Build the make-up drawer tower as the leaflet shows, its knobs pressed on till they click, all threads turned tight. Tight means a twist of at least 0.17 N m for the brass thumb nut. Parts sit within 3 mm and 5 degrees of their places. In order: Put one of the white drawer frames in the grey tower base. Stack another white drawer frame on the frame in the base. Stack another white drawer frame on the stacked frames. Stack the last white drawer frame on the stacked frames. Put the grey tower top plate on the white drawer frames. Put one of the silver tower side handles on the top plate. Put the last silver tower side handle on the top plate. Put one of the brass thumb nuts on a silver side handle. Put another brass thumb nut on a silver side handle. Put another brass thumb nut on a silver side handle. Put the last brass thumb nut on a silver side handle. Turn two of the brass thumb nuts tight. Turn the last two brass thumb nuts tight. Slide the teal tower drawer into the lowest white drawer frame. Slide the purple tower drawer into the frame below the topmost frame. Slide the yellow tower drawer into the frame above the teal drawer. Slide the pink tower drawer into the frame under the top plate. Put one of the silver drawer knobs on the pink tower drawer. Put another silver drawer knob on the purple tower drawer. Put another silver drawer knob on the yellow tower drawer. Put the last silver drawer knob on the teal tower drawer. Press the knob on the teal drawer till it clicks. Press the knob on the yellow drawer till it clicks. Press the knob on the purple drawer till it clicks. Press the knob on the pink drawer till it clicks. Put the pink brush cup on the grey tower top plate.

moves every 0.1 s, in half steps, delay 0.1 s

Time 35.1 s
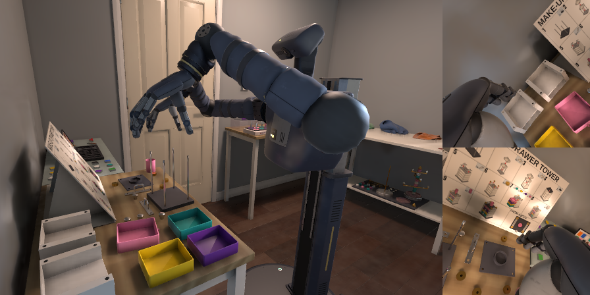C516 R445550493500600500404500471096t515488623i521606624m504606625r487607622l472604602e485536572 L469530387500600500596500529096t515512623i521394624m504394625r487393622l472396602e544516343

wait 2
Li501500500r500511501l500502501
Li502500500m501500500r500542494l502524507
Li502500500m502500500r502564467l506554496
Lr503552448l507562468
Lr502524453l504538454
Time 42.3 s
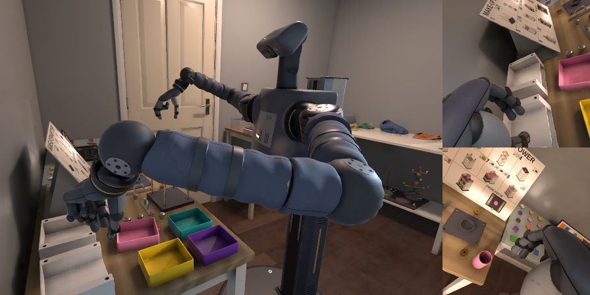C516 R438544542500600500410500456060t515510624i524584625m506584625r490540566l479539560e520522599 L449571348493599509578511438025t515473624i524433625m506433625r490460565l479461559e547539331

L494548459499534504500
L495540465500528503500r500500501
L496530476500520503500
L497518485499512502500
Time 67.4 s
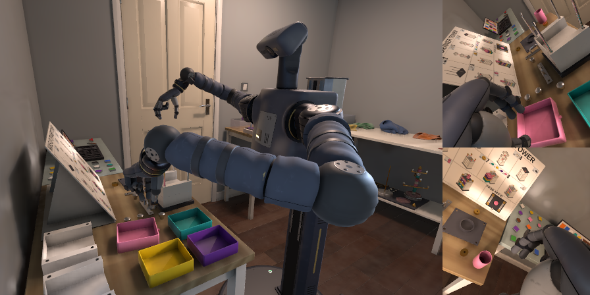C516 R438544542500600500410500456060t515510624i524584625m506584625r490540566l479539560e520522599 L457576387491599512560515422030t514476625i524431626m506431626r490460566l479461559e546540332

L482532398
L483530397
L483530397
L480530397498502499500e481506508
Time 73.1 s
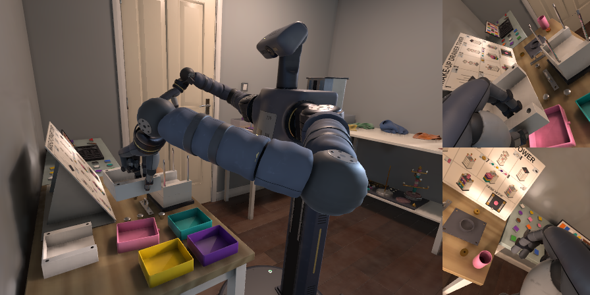C516 R438544542500600500410500456060t515510624i524584625m506584625r490540566l479539560e520522599 L456562392492599511559513420013t515467624i524440625m506440625r490458556l478458551e542536332

L519448592
L519450592
L519456595
L521468596
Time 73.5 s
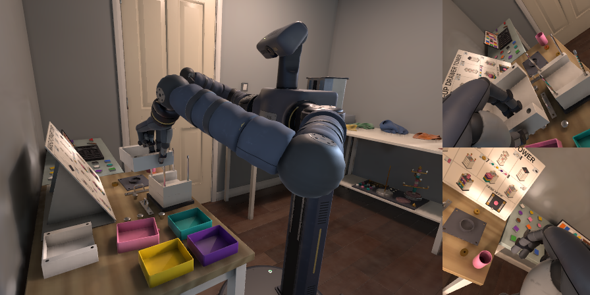C516 R438544542500600500410500456060t515510624i524584625m506584625r490540566l479539560e520522599 L460552412492599511559513420013t515467624i524440625m506440625r490458556l478458551e534531335

L521480596e450476527
Re500500500 L519494597e449476531
L521504599
L521516599
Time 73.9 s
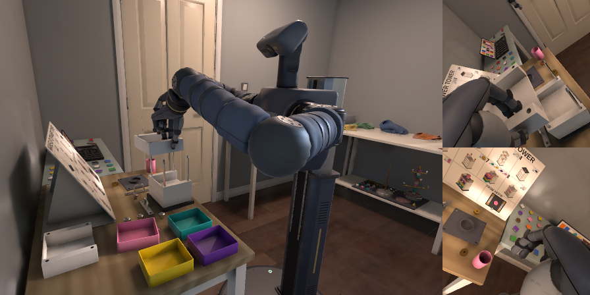C516 R438544542500600500410500456060t515510624i524584625m506584625r490540566l479539560e520521599 L464549432492599511559513420012t515467624i524440625m506440625r490458556l478458551e524526341

L518520593502498501500
L514528562
L508528529
L504518508
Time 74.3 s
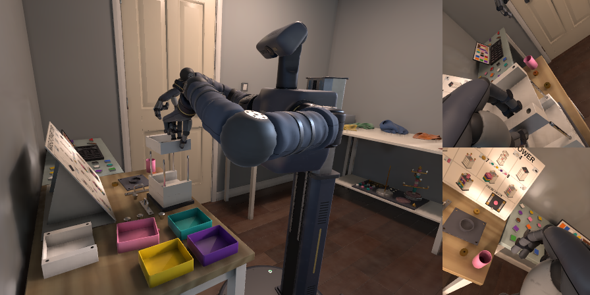C516 R438544542500600500410500456060t515510624i524584625m506584625r490540566l479539560e520522599 L468553449492599511560513421012t515467624i524440625m506440625r490458556l478458551e513525349

hold
hold
L500500500
hold
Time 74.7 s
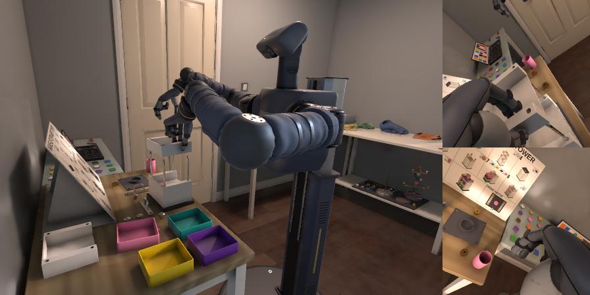C516 R438544542500600500410500456060t515510624i524584625m506584625r490540566l479539560e520522599 L468555449492599511560514421012t515467624i524440625m506440625r490458556l478458551e512526350

L500502497502500501500
L500502497
L502506497503500505500
L504510498505500507500
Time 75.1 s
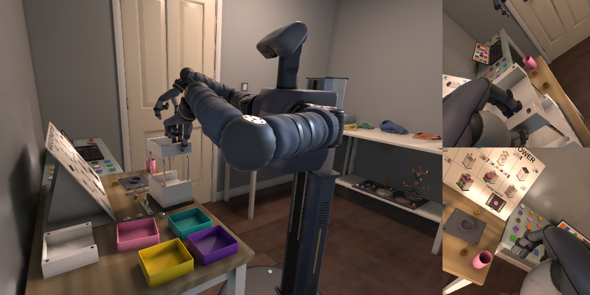C516 R438544542500600500410500456060t515510624i524584625m506584625r490540566l479539560e520522599 L468556449491599512560515421012t515467624i524440625m506440625r490458556l478458551e512527350

L506514499505500507500
L503516500503498505500
L501518498
L500518500
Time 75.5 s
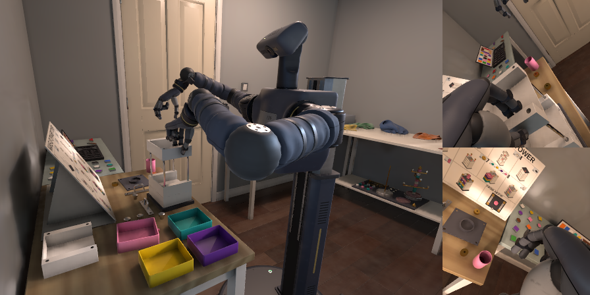C516 R438544542500600500410500456060t515510624i524584625m506584625r490540566l479539560e520522599 L468559449487598515559520422012t515467624i524440625m506440625r490458556l478458551e514530348

L500514500
L500510500
hold
hold
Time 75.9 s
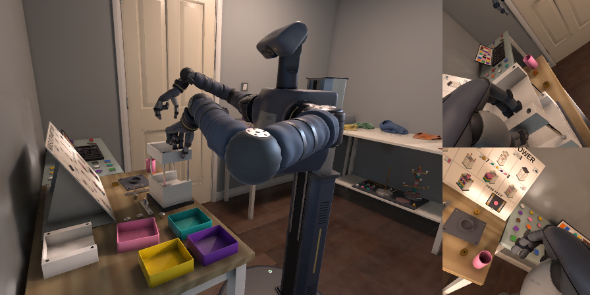C516 R438544542500600500410500456060t515510624i524584625m506584625r490540566l479539560e520522599 L468562449487598515559520422012t515467624i524440625m506440626r490458556l478458551e515532348

hold
L500512500497500498500
L499528502494500495500
L500552503e495514506
L502570501497500500500
